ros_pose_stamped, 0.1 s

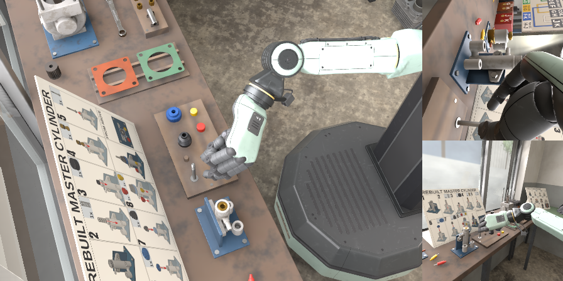R 573 68 78, 75 -6 -66, 18 98 12, 9, tips 20 36 149, 21 77 150, 8 52 89, -13 48 79. Camera 683 504 985, -13 -47 -87, -96 27 -1
pose: {position: {x: 0.5726, y: 0.0681, z: 0.0784}, orientation: {x: 0.108, y: 0.904, z: 0.019, w: 0.413}}
gripper: {position: 0.0091}
thumb: {thumb_x: 0.0196, thumb_y: 0.0361, thumb_z: 0.1487}
index: {index_x: 0.0209, index_y: 0.0767, index_z: 0.1497}
middle: {middle_x: 0.0084, middle_y: 0.0519, middle_z: 0.0890}
ring: {ring_x: -0.0134, ring_y: 0.0484, ring_z: 0.0794}

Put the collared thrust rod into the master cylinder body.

pose: {position: {x: 0.5777, y: 0.0672, z: 0.0734}, orientation: {x: 0.108, y: 0.904, z: 0.019, w: 0.412}}
gripper: {position: 0.0094}
thumb: {thumb_x: 0.0196, thumb_y: 0.0362, thumb_z: 0.1488}
index: {index_x: 0.0201, index_y: 0.0763, index_z: 0.1496}
middle: {middle_x: 0.0083, middle_y: 0.0520, middle_z: 0.0883}
ring: {ring_x: -0.0134, ring_y: 0.0486, ring_z: 0.0788}
